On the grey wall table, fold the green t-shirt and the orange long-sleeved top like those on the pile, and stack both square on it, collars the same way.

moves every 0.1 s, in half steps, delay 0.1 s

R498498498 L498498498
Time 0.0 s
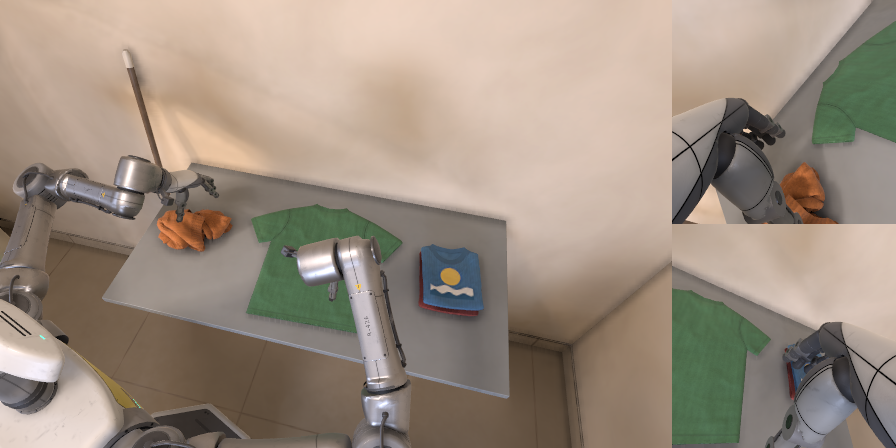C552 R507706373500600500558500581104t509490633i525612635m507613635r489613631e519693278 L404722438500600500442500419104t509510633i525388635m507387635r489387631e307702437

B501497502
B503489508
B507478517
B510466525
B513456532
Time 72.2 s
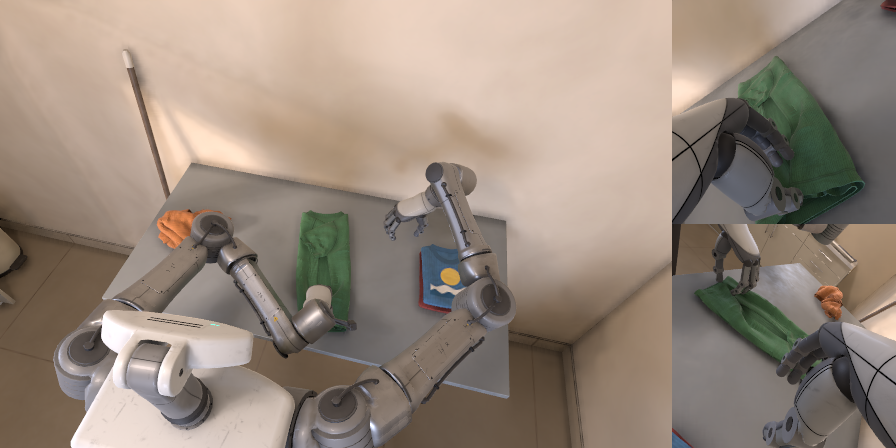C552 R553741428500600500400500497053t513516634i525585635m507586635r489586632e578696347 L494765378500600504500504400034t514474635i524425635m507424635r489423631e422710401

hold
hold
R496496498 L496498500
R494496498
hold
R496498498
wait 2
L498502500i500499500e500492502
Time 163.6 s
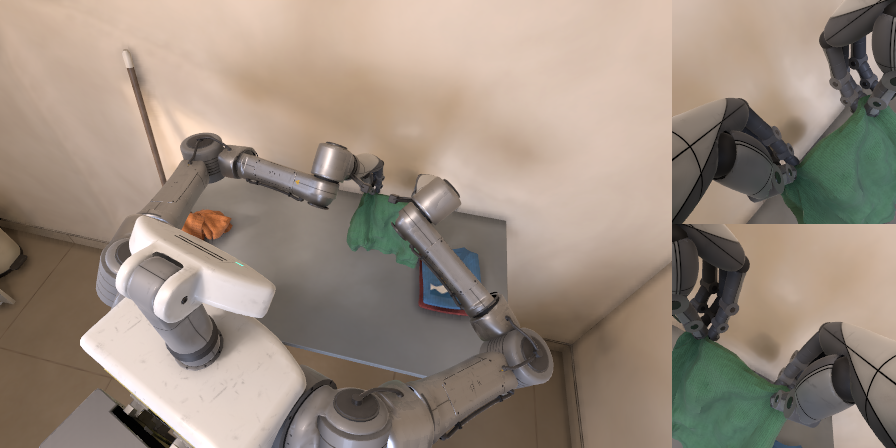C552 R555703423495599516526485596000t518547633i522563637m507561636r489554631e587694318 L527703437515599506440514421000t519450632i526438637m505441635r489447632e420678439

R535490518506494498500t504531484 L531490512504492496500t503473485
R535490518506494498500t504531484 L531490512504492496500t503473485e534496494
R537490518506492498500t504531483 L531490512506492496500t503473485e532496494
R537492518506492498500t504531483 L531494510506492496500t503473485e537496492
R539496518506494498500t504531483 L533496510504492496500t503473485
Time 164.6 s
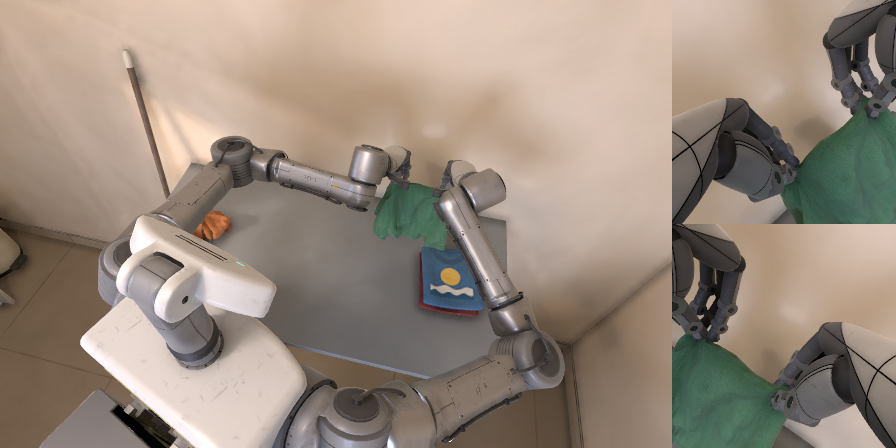C552 R577701435493597525510476596000t518547633i521564637m507561636r489554631e589690316 L547701444519597518454525415000t519450632i526438637m505441635r489447632e441676434

R539496518506492498500t504530484 L535498510504492496500t503473485
R539498518506492500500t504530484 L536498508506492496500t503473485
R537498518506492500500t504530484 L536498508506492496500t503473485
R537498518506494498500t504530484 L535498510504492496500t503473485e539492482
R539496518506494498500t504530484 L535496510504492496500t503473485
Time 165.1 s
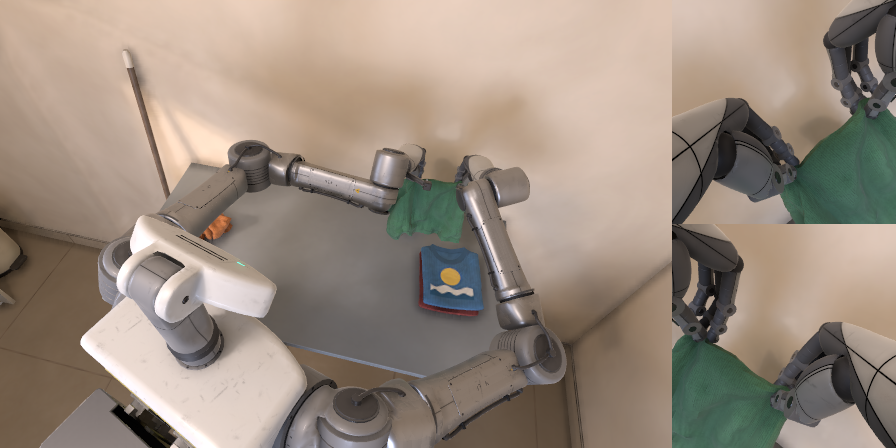C552 R588701441491595529503471596000t518547633i521564637m507561636r489554631e589687318 L557701447519595523461529413000t519449632i526438637m505441635r489447632e451676429

R539496518506492498500t504530484 L533496510506492498500t503473485
R537496518504492498500t504530484 L534498508506490498500t503473485
R537498516504492500500t504530484 L536498508504492496500t503474485
R537496516506492500500t504530484 L535498510504492496500t503474485
R535500516506494498500t504530484 L531502510506494496500t503473485
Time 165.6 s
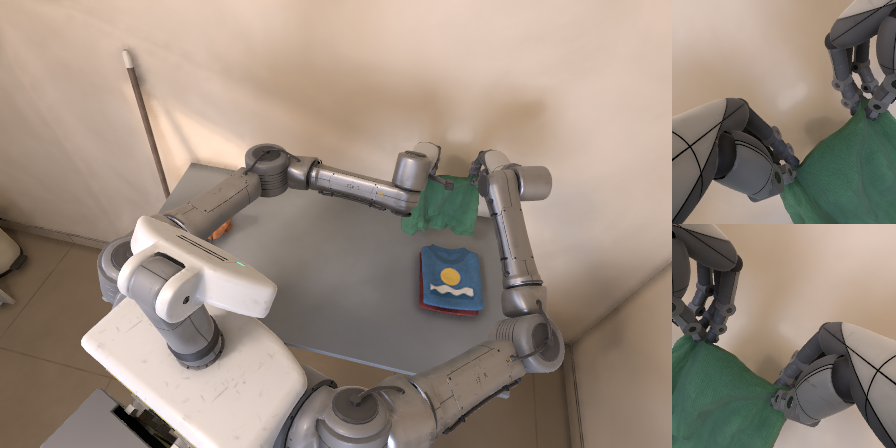C552 R599701446489594532496467594000t518547633i521564637m507561636r489554631e588683323 L568701451519594528468533411000t519449631i526438637m505441635r489447632e462674423

R527508514506498498500t504530484 L525506510506496496500t503473486
R523512511506500498500t504530484 L521512509506500496500t503474486
R521514509506500500500t504530484 L519512511506500496500t503474485
R519512509506500500500t504530484 L519514511506500496500t503474485i494526488m500511494
R519512509508502500500t504530484 L521514511506500498500t503473485
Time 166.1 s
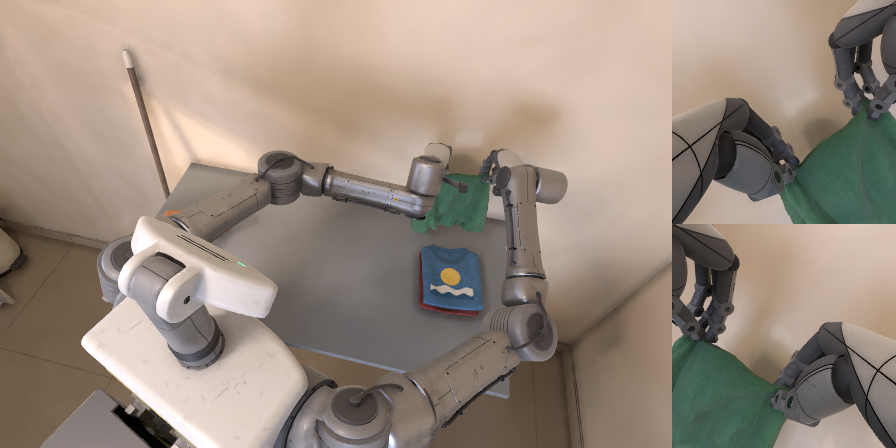C552 R606704450488592536494463593000t518547633i521564637m507561636r489554631e586683327 L575703454520592533471537412000t519449632i526438637m505441635r489447632e467675419

R516510507506502498500t504530484 L516510507506500498500t503474485
R506504502t504530484 L506502502t503474486
Rt504530484 Lt503474486i493525489
Rt504530484 Lt503474485
Rt504530484 Lt503474485
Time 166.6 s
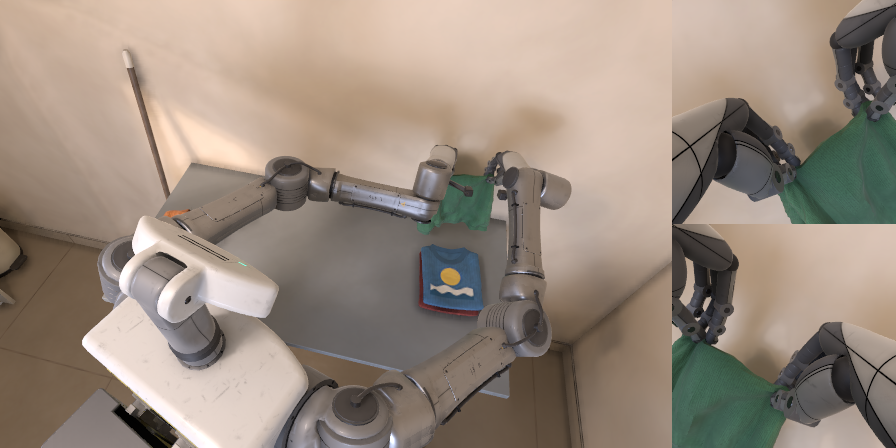C552 R610706452489591540494459591000t518547633i521564637m507561636r489554631e584684329 L579706456521591536471541413000t519449632i527439637m505441635r489447632e471676416

R496498498t504530484 Lt503473485
Rt504530484 Lt503473485
Rt504530484 L494498500t503473485
Rt504530484 Lt503473485r500501500
Rt504530484 Lt503473485
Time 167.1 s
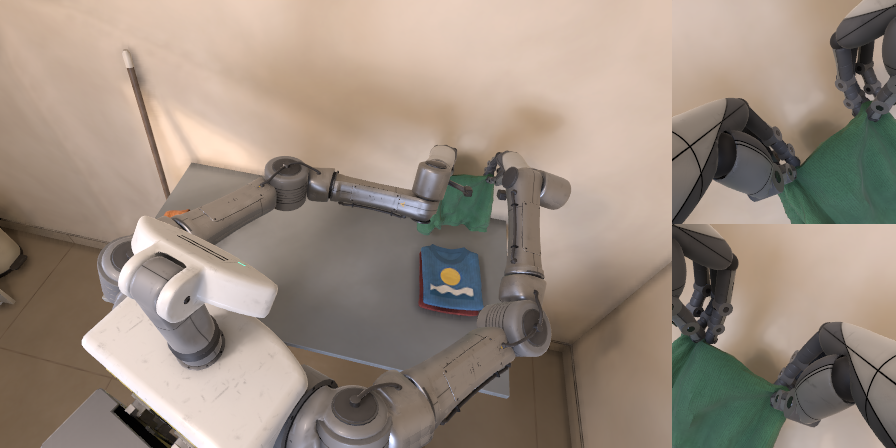C552 R610706452489591540494459591000t518547633i521564637m507561636r489554631e584684329 L579706456521591536471541413000t519449632i527439637m505441635r489447632e470676416

Rt504530484 Lt503473485
Rt504530484 L496498498t503473485
Rt504530484 Lt503473485
Rt504530484 Lt503473485
R496504496t504530484 L496504498t503473485
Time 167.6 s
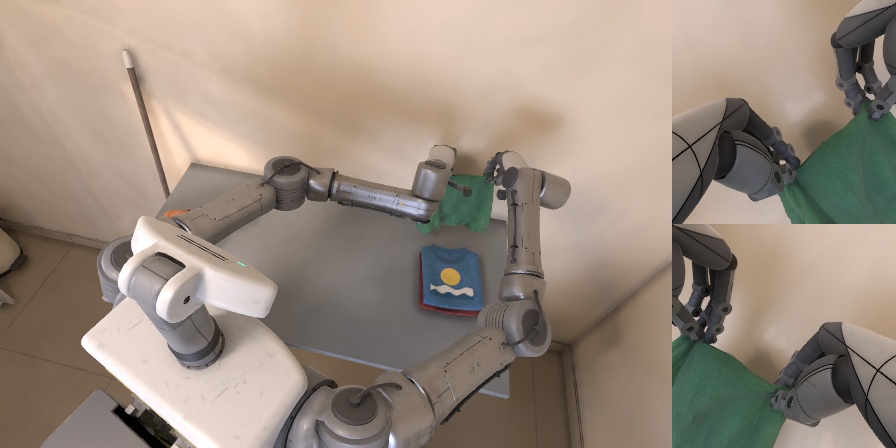C552 R610706452489591540494459591000t518547633i521564637m507561636r489554631e584684329 L579706456521591536471541413000t519449632i527439637m505441635r489448632e470676416

R494512496t504530484 L494514496t503473485e504502496
R494520494t504530484 L494520496t503473485
R494522494t504530484 L496522496t503473485
R494522494t504530484 L496524496t503473485
R494522496t504530484 L496522494t503473485
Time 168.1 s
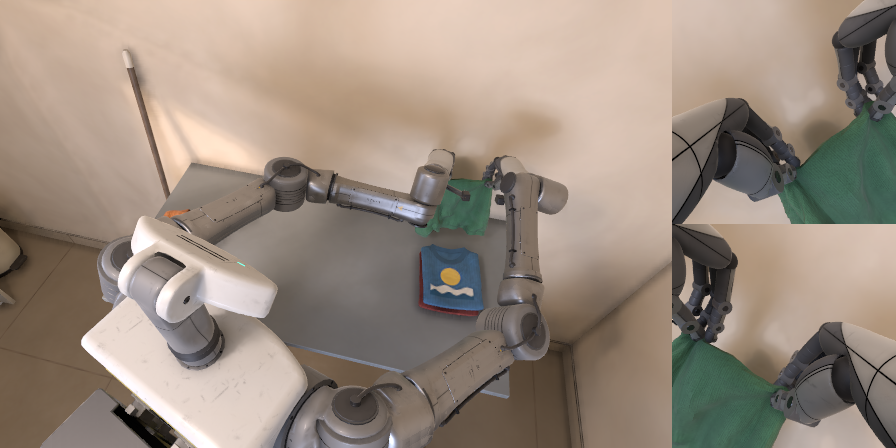C552 R610710451489591540494459591000t518547633i521564637m507561636r489554631e584686328 L578710455521591536471541413000t519449632i527439637m505441635r489448632e470678416

R495516486t504530484e502504494 L493516488t503473485
R494508474t504530484e509508481 L491510475t503473485
R492502463t504530484e512514471 L492504465t503473485
R490502461t504530484e512514471 L492502461t503473485
R492500463t504530484 L492502463t503473485
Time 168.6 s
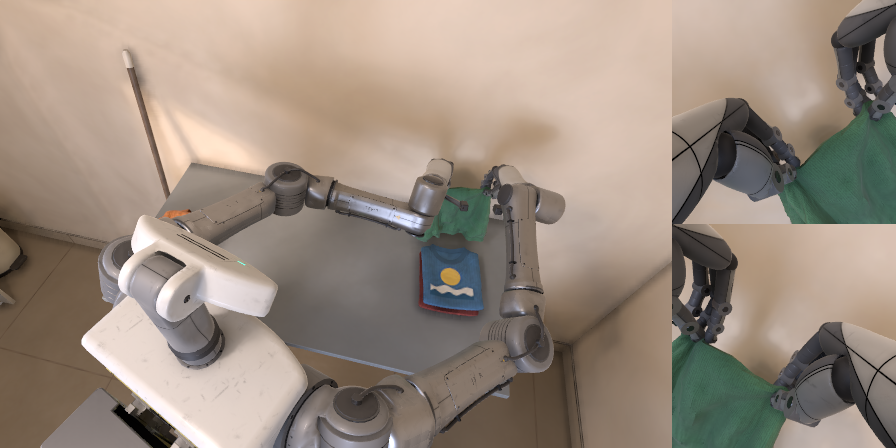C552 R609715447489591540494459591000t518547633i521564637m507561636r489554631e586690322 L578715451521591536471541413000t519449632i527439637m505441635r489448632e470681416

R492502463t504530484 L490502463t503473485
R490502463t504530484 L490502465t503473485
R492500463t504530484 L492504463t503473485
R492502463t504530484 L492502463t503473485
R492502463t504530484 L492502463t503473485
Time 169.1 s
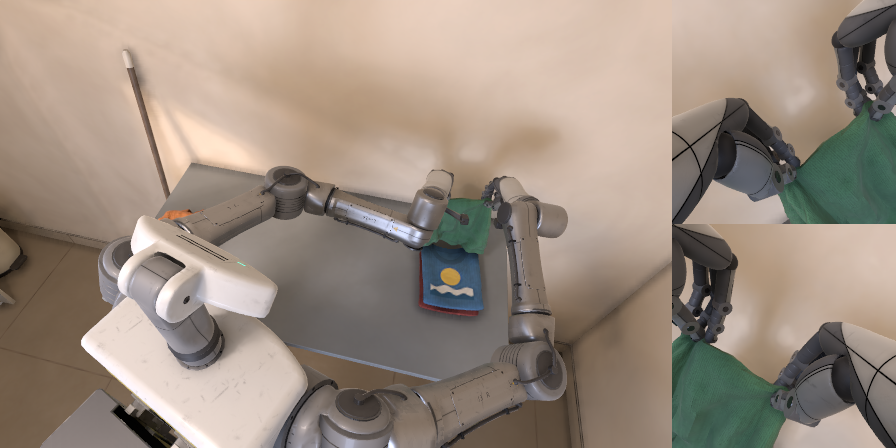C552 R608716436489591540494459591000t518547633i521564637m507561636r489554631e591694309 L576716440521591536471541413000t519449632i527439637m505441635r489448632e470684415

R492506465t504530484 L492506465t503473485
R492510465t504530484 L492512467t503473485e506506492
R492514467t504530484 L492514467t503473485
R492516467t504530484 L492514469t503473485
R492514469t504530484 L492514467t503473485
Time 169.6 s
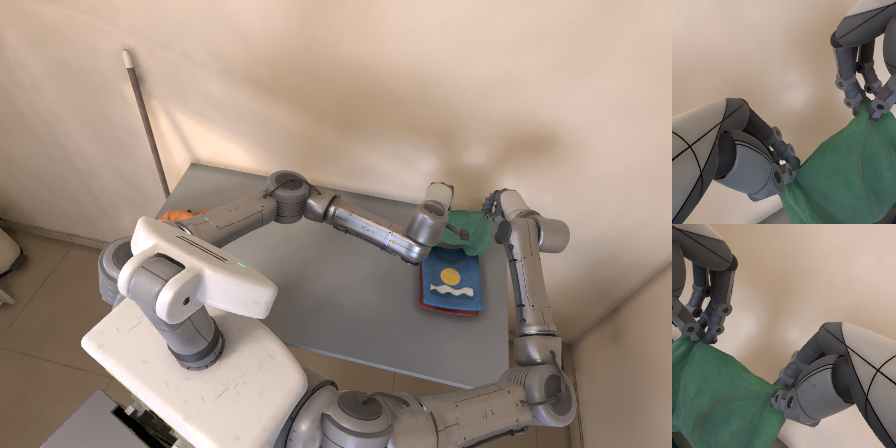C552 R607718428489591540494459591000t518547633i521564637m507561636r489554631e592697301 L575718432521591536471541413000t519449632i527439637m505441635r489448632e470686414

R492514467t504530484 L492516467t503473485
R492514467t504530484 L492514467t503473485
R492514467t504530484 L494514468t503473485
R492516467t504530484 L492514469t503473485
R494514470t504530484 L492516469t503473485
